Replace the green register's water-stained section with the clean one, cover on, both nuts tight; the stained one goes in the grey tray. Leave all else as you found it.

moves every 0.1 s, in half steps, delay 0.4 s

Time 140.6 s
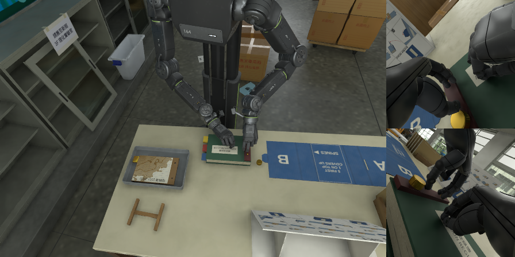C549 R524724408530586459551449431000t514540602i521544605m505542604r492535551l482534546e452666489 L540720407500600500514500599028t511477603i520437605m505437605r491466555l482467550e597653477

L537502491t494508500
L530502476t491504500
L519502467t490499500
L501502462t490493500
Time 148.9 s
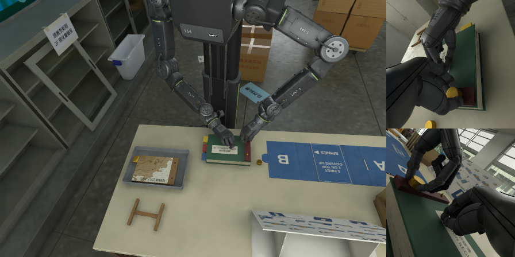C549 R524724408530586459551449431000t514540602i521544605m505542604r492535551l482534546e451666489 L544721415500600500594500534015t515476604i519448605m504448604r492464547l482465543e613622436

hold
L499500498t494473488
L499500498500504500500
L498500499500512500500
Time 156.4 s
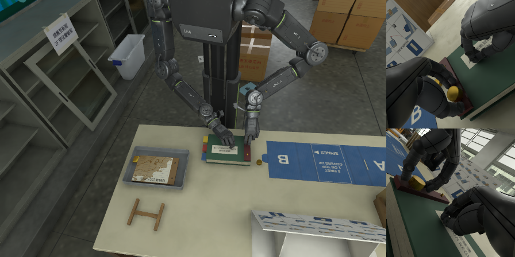C549 R524724408530586459551449431000t514540602i521544605m505542604r492535551l482534546e451666488 L544721414500600500514500599026t512480604i520442605m506442605r492467555l482467550e609641462

Lt502479493i499509497m499510496r500500497l500500498
L500500500500504500500t502479493i499509497m499510496l501500498
L499500498500522500500i499509497m499510496r500500498l501500498
L499500498500542500500t502480493m500510496r500500498l501500498e520464456
L499500498500556500500t502479493i498510497m500510496r500500498l500500498
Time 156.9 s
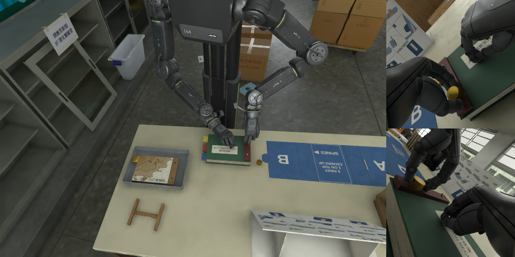C549 R524724408530586459551449431000t514540602i521544605m505542604r492535551l482534546e451666488 L544721414500600500514500599019t513477604i520446605m506445605r492466555l482467549e609641462

L499500498500564500500t501478492r500500498l500500498
L498500501500566500500t500475491i498512497m500511496r500500498l500500498
L498500501500568500500t498474489i499513495m500511495r500500498
L498500501500568500500i499514495l500499499
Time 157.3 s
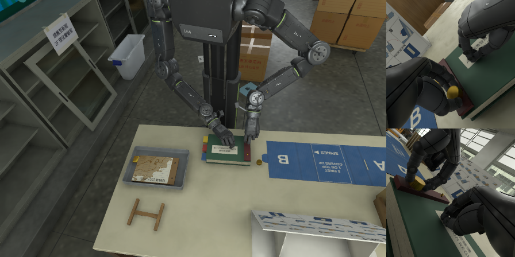C549 R524724408530586459551449431000t514540602i521544605m505542604r492535551l482534546e451666488 L544721414500600500528500596017t514476604i520446604m505447604r492466552l483467547e612637457

L496500501502566499500t495475489r499499498l500499499
L496498501502548499500t493476490
hold
Lt490476489m502509496r500499499l500499499
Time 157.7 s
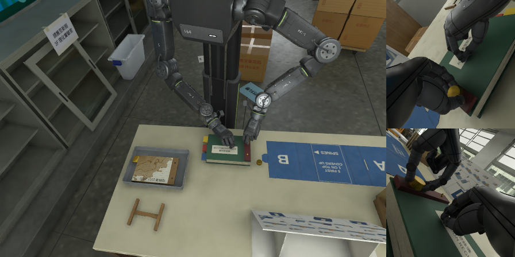C549 R524724408530586459551449431000t514540602i521544605m505542604r492535551l482534546e451666488 L544721414500600500561500579015t519475604i520447605m503448604r492467549l483467544e614629448

hold
Lt488476489r500499499
hold
Lt494488496i499507498m501505498
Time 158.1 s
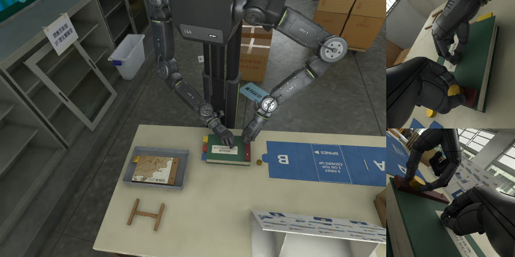C549 R524724408530586459551449431000t514540602i521544605m505542604r492535551l482534546e451666488 L544721414501600500578500562013t520474603i520447605m503450604r491466548l482466544e614625442

Lt501500500i499500500m500501500
Lt501501500i500499500m500499500
Lt500501500i500499500m500498500
Lt499501500i500498500m500497500
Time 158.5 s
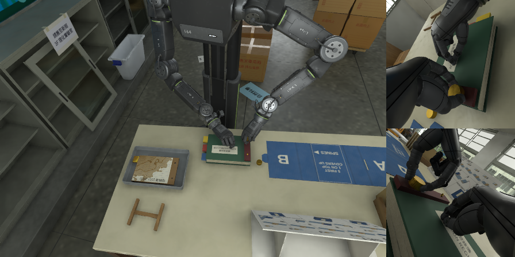C549 R524724408530586459551449431000t514540602i521544605m505542604r492535551l482534546e451666488 L544721414501600500579500562014t519474604i521446605m503449604r492465547l482465543e614625442

Lt500502500i500497500m500498500
Lt497508500i500492500m501491500r500502502l500501503
Lt495508500i500494500m502491500r500501505
Lt494506500r500501504l500501505
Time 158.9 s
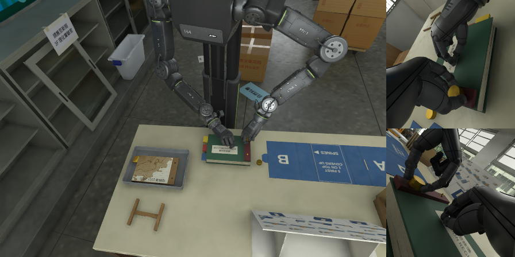C549 R524724408530586459551449431000t514540602i521544605m505542604r492535551l482534546e451666488 L544721414500600500579500561018t521477604i521445605m503447604r492465547l482465543e614625442

hold
Lt497501501m501499501r500499503
Ll500500501
L499490496500496500500i499499500r500500503l501500501
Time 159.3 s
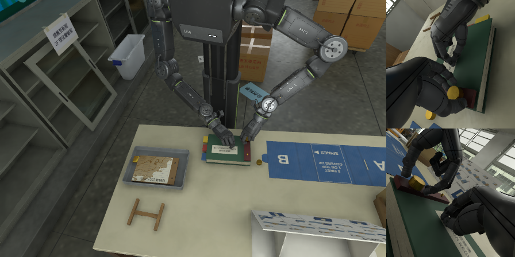C549 R524724408530586459551449431000t514540602i521544605m505542604r492535551l482534546e451666488 L544721414500600500579500561033t517484604i520438605m504438604r492466550l482466545e614625442

L502468491500490500500
L505458484500480500500l500500501
L509464476500466500500r500500501l500500501
L513478467500456500500
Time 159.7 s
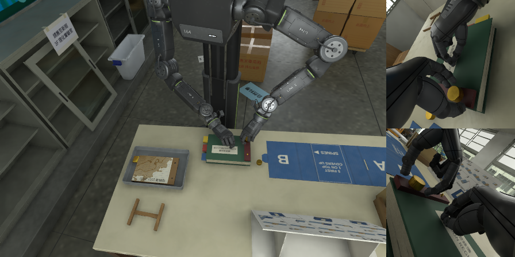C549 R524724408530586459551449431000t514540602i521544605m505542604r492535551l482534546e451666488 L544721414500600500579500562036t513486605i520437605m505436605r492465554l482467548e614625442

L516492462500448500500
L516500457500442500500e496526520
L518504455500438500500e491532519
L519506452500434500500
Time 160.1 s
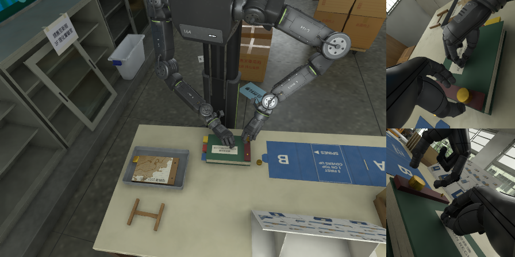C549 R524724408530586459551449431000t514540602i521544605m505542604r492535551l482534546e451666488 L545715412500600500570500571036t513485605i519436605m505436605r492466555l482467550e616622442

L519506452499434498500
L520506450499434498500
L519506452499434498500
L519506452500436500500
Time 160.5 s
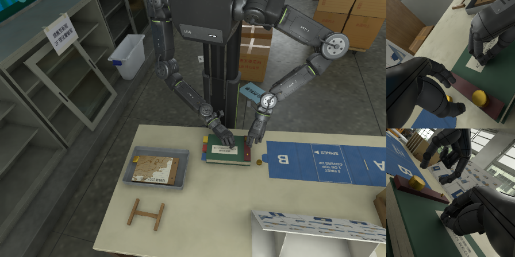C549 R524724408530586459551449431000t514540602i521544605m505542604r492535551l482534546e452666489 L548715405500600501543499590036t513485605i519436605m505436605r492466556l482467550e615626445

L518508455498440501500
L515518460500446500500
L512534465499452498500
L508548477499464498500e459554508
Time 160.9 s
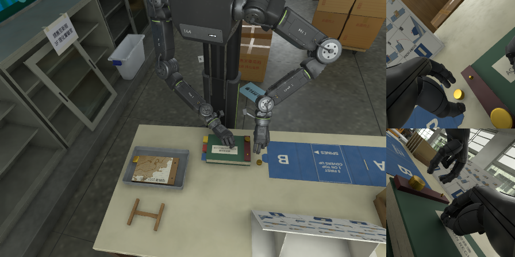C549 R524724408530586459551449431000t514540602i521544605m505542604r492535551l482534546e452666489 L551716397500600501507499600036t513485605i519436605m505436605r492466556l482467550e611635449

L504556486
L500548494
L499530498
hold
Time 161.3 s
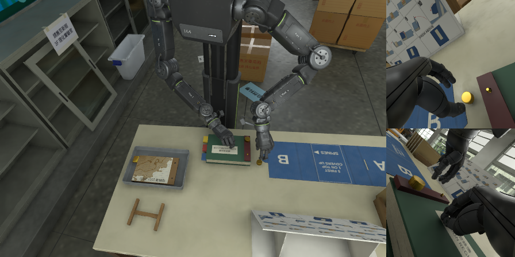C549 R524724408530586459551449431000t514540602i521544605m505542604r492535551l482534546e452666489 L554719390499600501477499597036t513485605i519436605m505436605r492466556l482467550e605644451

hold
hold
hold
L500512500
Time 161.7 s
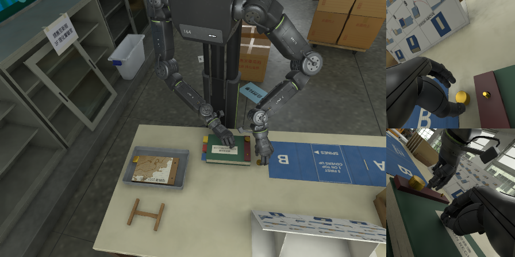C549 R524724408530586459551449431000t514540602i521544605m505542604r492535551l482534546e451666488 L554726389500600500471500596036t513485605i519436605m505436605r492466556l482467550e602648452

L500524500
L500532500
L499534498
L499524498
hold
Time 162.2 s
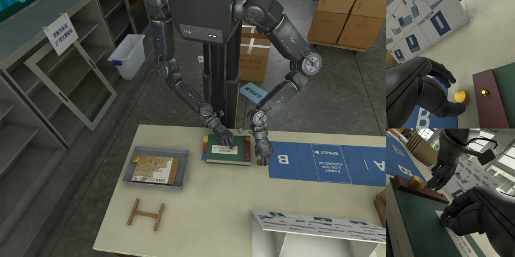C549 R524724408530586459551449431000t514540602i521544605m505542604r492535551l482534546e451666488 L555728389500600500471500596036t513485605i519436605m505436605r492466556l482467550e601648452

hold
L500502500
hold
hold
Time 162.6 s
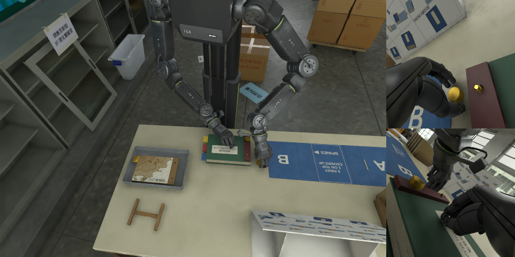C549 R524724408530586459551449431000t514540602i521544605m505542604r492535551l482534546e451666488 L555732389500600500471500596036t513485605i519436605m505436605r492466556l482467550e599650453

hold
hold
L502500499
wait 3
Lt500496500i500502501m500503500
Lt500491500i500508501m500509500
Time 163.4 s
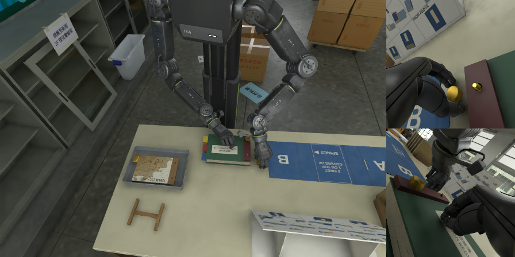C549 R524724408530586459551449431000t514540602i521544605m505542604r492535551l482534546e451666488 L555733389500600500471500596036t513485605i519436605m505436605r492466556l482467550e599651453

Lt500488500i500512500m500511500
Lt500493499i500504499m500504499
Lt501486496i500506498m500506498r500500498l500500498
Lt502478492i499509497m499509496
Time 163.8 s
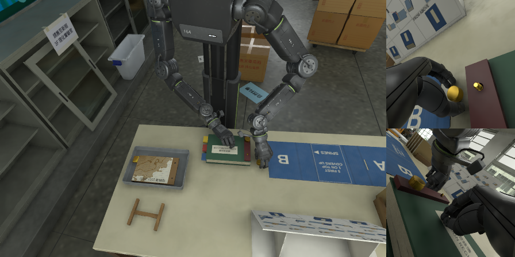C549 R524724408530586459551449431000t514540602i521544605m505542604r492535551l482534546e451666488 L555733389500600500471500596030t513482605i520439606m505440606r492466556l482467550e599651453

L500498500i499511496m499511495r500500497l501500498
L500486500i498512496m499511495l501499498
L500472500t502480493m500511496r500500498
L498450499r500500498l500500498
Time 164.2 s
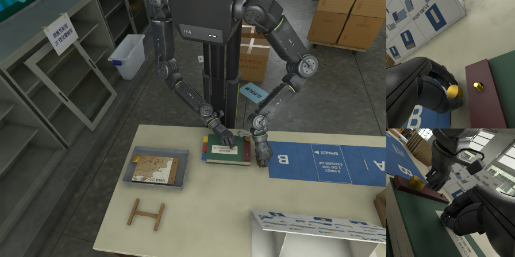C549 R524724408530586459551449431000t514540602i521544605m505542604r492535551l482534546e451666488 L555733389500600500471500596017t513474604i520444605m505445605r492466554l482467548e599651453

L496432499m500510496r500500498l500500498
L489420503e531464486
L476422509r500500498l500500498e521472487
L449442520e496500493
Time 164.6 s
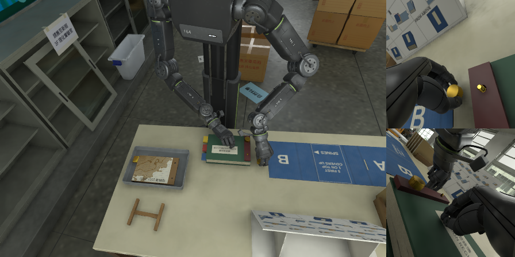C549 R524724408530586459551449431000t514540602i521544605m505542604r492535551l482534546e451666488 L555729389500600500471500596016t513474604i520445605m505446605r492466551l482466546e601649453

L427470528e471530502
L427500528r500499498l500499499
L444518521
L468520512
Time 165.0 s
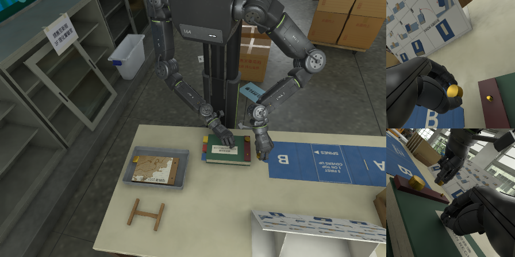C549 R524724408530586459551449431000t514540602i521544605m505542604r492535551l482534546e451666488 L552717390500600500471500596016t513474604i520445605m505446605r492466549l482466544e604645451

hold
Lt501479492r499499499
hold
hold
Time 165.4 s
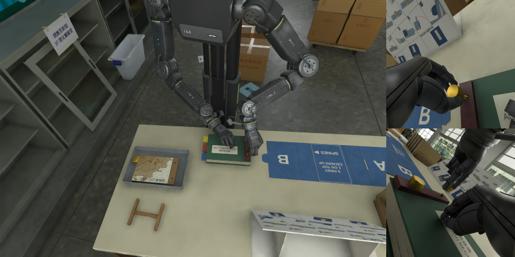C549 R524724408530586459551449431000t514540602i521544605m505542604r492535551l482534546e451666488 L542718394500600500471500596016t513474604i520445605m505446605r492465547l482465543e598651452

L500502500
L501506502
L501510502
L500514500
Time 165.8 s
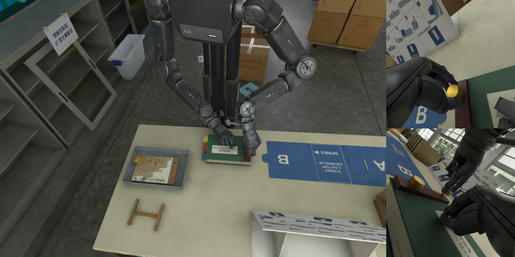C549 R524724408530586459551449431000t514540602i521544605m505542604r492535551l482534546e451666488 L541718395500600500471500596016t513474604i520445605m504446605r491464547l482465543e598652452

L500512500500506500500
L498508501500516500500
L500504500500526500500
L500502500500536500500
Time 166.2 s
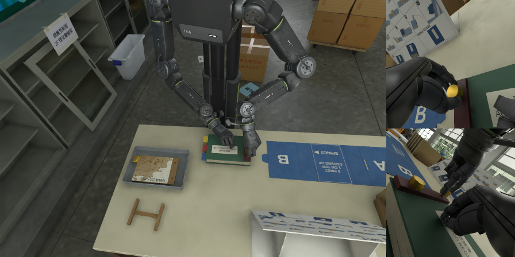C549 R524724408530586459551449431000t514540602i521544605m505542604r492535551l482534546e451666488 L541720395500600500471500596016t513474604i520445605m504446605r491464547l482465543e597652453

L499502498500540500500
L499502498500542500500
L499502498500544500500
L500502500500542500500
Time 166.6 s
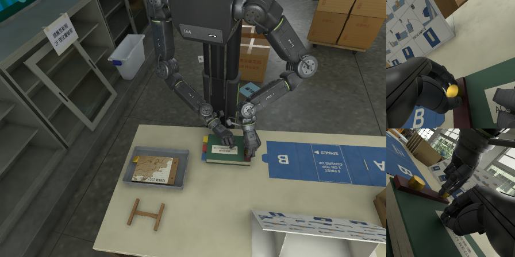C549 R524724408530586459551449431000t514540602i521544605m505542604r492535551l482534546e451666488 L541720395500600500483500598016t513474604i520445605m504446605r491464547l482465543e600649452

L498502501500530500500
hold
hold
hold
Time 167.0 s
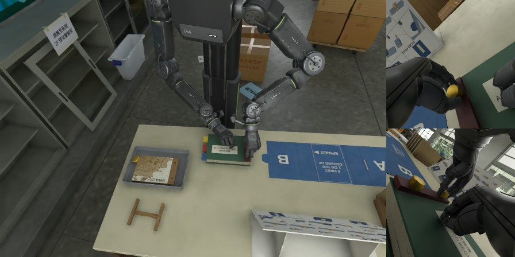C549 R524724408530586459551449431000t514540602i521544605m505542604r492535551l482534546e451666488 L541720395500600500504500600016t513475604i520445605m504447605r491464547l482465543e603645449

hold
Lt501489497i499506499m500505499
Lt500501500i500501500m500501500
Li500499500m500499500
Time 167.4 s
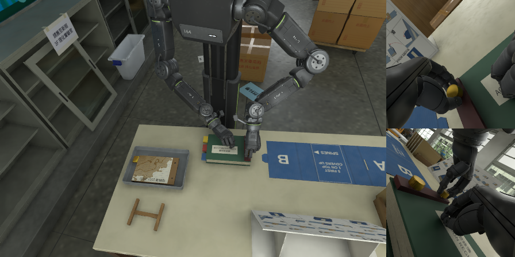C549 R524724408530586459551449431000t514540602i521544605m505542604r492535551l482534546e451666488 L541720395500600499514501599018t512475604i520444605m504446605r491464547l482465543e605642448

Lt500501500i500499500m500499500
Lt500501500i500498500m500498500
L499502498t500502500i500497500m500497500
Lt500509500i500492500m500492500r500500502l500500501
Lt500508500i500494500m501492500r500501503l500502505
Li500497500m501495500r500502506l500501503
L500500500m501499500
L500500492r500500503l501500501
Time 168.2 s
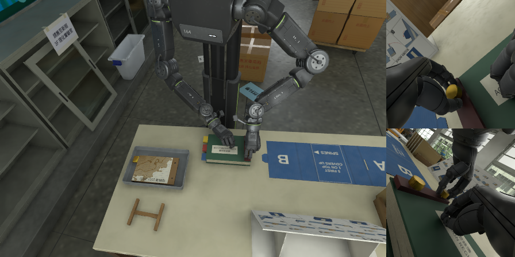C549 R524724408530586459551449431000t514540602i521544605m505542604r492535551l482534546e451666488 L541721395500600500514500599027t512480604i520439605m504441605r491465547l482465543e605642448

L497500478r500499503l501500502
L501500470r500500502e496494478
L512500469e502488479
L518500469r500500501l500500501e505486482
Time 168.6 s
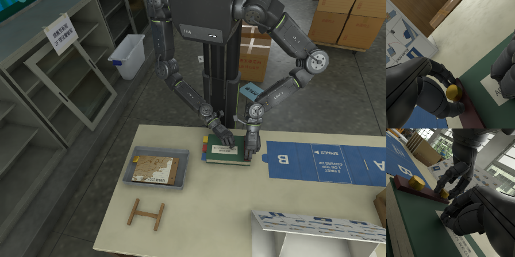C549 R524724408530586459551449431000t514540602i521544605m505542604r492535551l482534546e451666488 L541721395500600500514500599036t512485604i520436605m505436605r491466553l482466547e605642448

L517500466t500496500l500500501
L505498463500500500500t500493500
L489498464t501491500
L475500474t502490499
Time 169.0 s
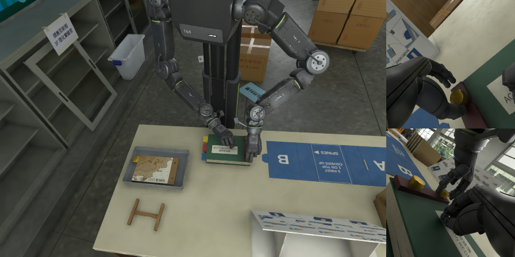C549 R524724408530586459551449431000t514540602i521544605m505542604r492535551l482534546e451666488 L543721391500600500514500599042t513491605i520436605m505436605r491466555l482466548e605641445

L464500486t504491499
L463500503t505496500
L466500519
L477500528t504503501
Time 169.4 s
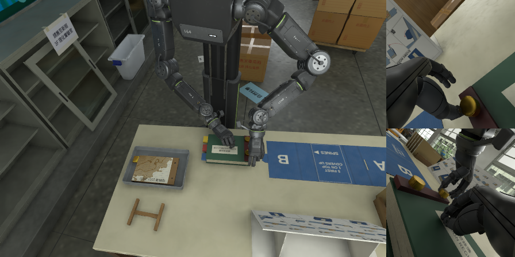C549 R524724408530586459551449431000t514540602i521544605m505542604r492535551l482534546e451666488 L543721385500600500514500599035t509484604i520436605m505436605r491466556l482466549e604642442

L492502534t503505501
L508502533t502508501
L525502526t499508501
L533502513t496509500
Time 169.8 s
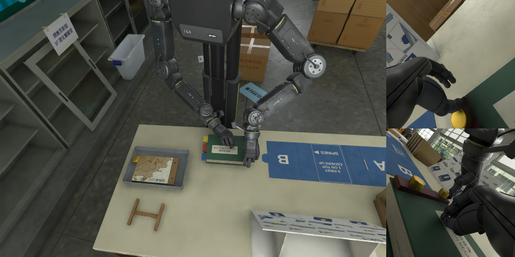C549 R524724408530586459551449431000t514540602i521544605m505542604r492535551l482534546e451666488 L537720386500600500514500599028t514477604i520436605m505436605r491466556l482466549e601645443

L537500497t494508500
L534500481t491505500
L524500470t490500500
L508500464t491495500
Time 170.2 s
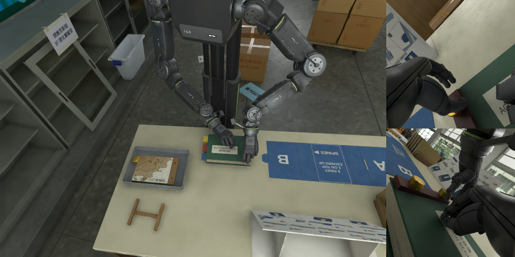C549 R524724408530586459551449431000t514540602i521544605m505542604r492535551l482534546e451666488 L539721391500600500514500599035t520484605i520436605m505436605r491466556l482466549e603643445

L491500465t495491499
L477500473t499490499
L466500485t502492500
L465500500t505495500
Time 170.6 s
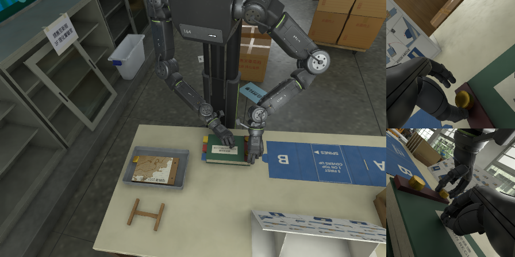C549 R524724408530586459551449431000t514540602i521544605m505542604r492535551l482534546e451666488 L544721388500600500514500599045t509493604i520436605m505436605r491466556l482466549e605641444

L467500516t507498501
L477500528t509501501
L490502536t509505502
L507502536t507509502e514490510
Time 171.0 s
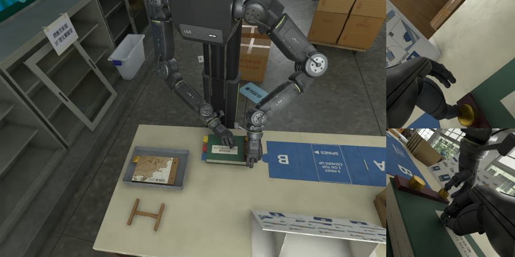C549 R524724408530586459551449431000t514540602i521544605m505542604r492535551l482534546e451666488 L541721384500600500514500599034t504483603i520436605m505436605r491466556l482466549e603643442

L523502528t503511502e521480508
L534502515t499511501
L537502499t495510500
L533502484t493507500
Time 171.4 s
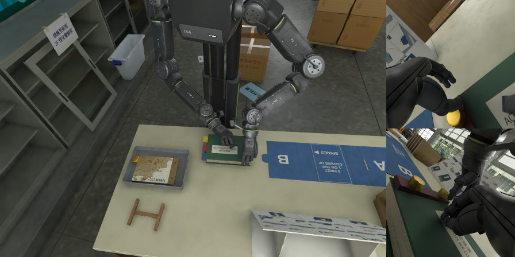C549 R524724408530586459551449431000t514540602i521544605m505542604r492535551l482534546e451666488 L537720389500600500514500599028t517477604i520436605m505436605r491466556l482466549e602645444

L524502470t491502500
L508500464t491496500
L491500465t492491500
L477498472t496488499
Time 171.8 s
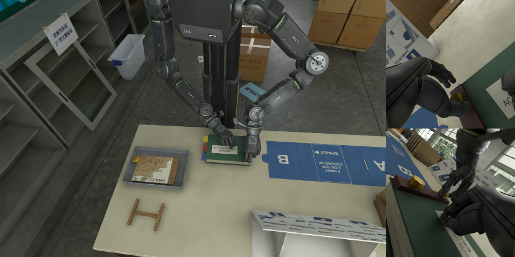C549 R524724408530586459551449431000t514540602i521544605m505542604r492535551l482534546e452666489 L542721390500600500514500599044t519493605i520436605m505436605r491466556l482466549e605641444

L466498483t501487499
R497514503 L464498498t506489500
L467500516t508494500
L477502528t509498501
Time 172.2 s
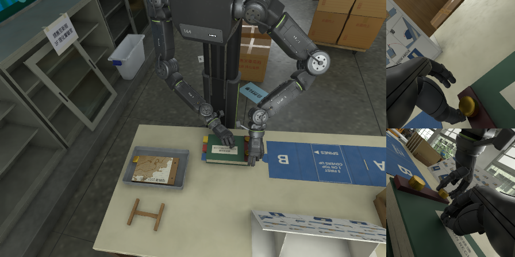C549 R524724408530586459551449431000t514540602i521544605m505542604r492535551l482534546e452666489 L543721386500600500514500599045t506494604i520436605m505436605r491466556l482466549e604641443

L492502536t508503501
L506502534t506506502
L523502527t504509502
L528502525t500512502
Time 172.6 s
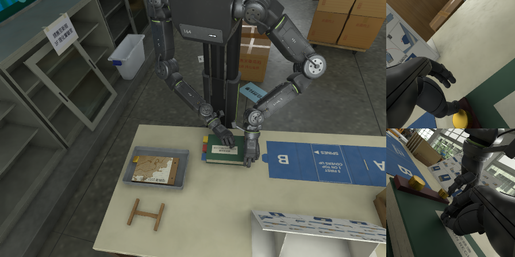C549 R524724408530586459551449431000t514540602i521544605m505542604r492535551l482534546e451666489 L538720386500600500514500599027t510476603i520436605m505436605r491466556l482466549e601645443

L526502530t495512502
L517500528t492510501
Lt492505500
Lt496499499
